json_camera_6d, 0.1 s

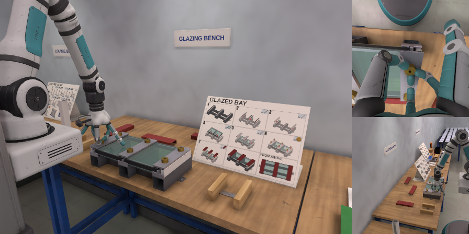R -326 112 1077, 2 96 29, -13 -29 95, 19, tips 0 -18 132, 100 -32 139, 12 13 132, -9 15 132, -97 -31 142. Base. Camera 512, -2 -95 -30
{"arm": {"position": [-0.326, 0.112, 1.077], "rotation": [-0.991, 0.061, -0.118, -0.131, -0.289, 0.948], "gripper": 0.019, "thumb": [0.000, -0.018, 0.132], "index": [0.100, -0.032, 0.139], "middle": [0.012, 0.013, 0.132], "ring": [-0.009, 0.015, 0.132], "little": [-0.097, -0.031, 0.142]}, "base": [0.000, 0.000, 0.000]}

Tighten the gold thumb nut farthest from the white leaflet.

{"arm": {"position": [-0.326, 0.112, 1.076], "rotation": [-1.000, 0.020, 0.015, 0.008, -0.293, 0.956], "gripper": 0.005, "thumb": [0.000, 0.000, 0.118], "index": [0.093, -0.030, 0.143], "middle": [-0.002, 0.000, 0.118], "ring": [0.000, 0.000, 0.119], "little": [-0.100, -0.032, 0.140]}, "base": [0.000, 0.000, 0.000]}
